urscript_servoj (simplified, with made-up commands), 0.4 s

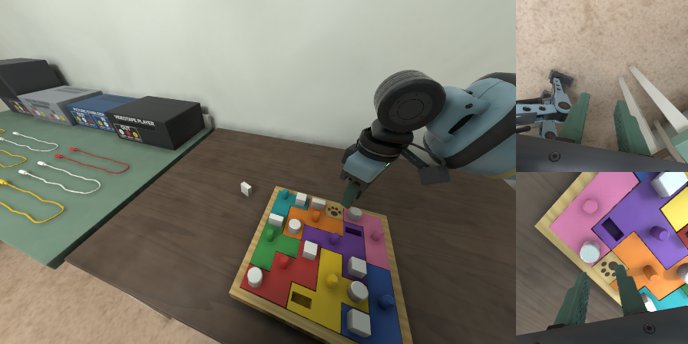R joints 130 49 -79 112 98 -101 28, 482 -224 89, 0 1 -100, -59 81 0, 31. L joints 120 135 -62 137 111 -103 -69, 170 503 113, 0 -1 -100, 96 26 0, 31. Torso joints 270. Base. Head -3 40. Camera 239 -4 379, 76 -4 -65, -5 -100 0
right: servoj([2.2679, 0.8534, -1.3857, 1.9605, 1.7157, -1.7690, 0.4927])
right: rq_move(182)
left: servoj([2.0987, 2.3556, -1.0820, 2.3938, 1.9422, -1.8007, -1.2047])
left: rq_move(184)
set_torso([0.270])
set_base([0.000, 0.000, 0.0000])
set_head([-0.0492, 0.7062])

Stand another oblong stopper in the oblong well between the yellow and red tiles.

right: servoj([2.2710, 0.5732, -1.3880, 1.7464, 1.6838, -1.7763, 0.5240])
set_base([0.000, 0.000, -0.0001])
set_head([-0.0474, 0.7063])
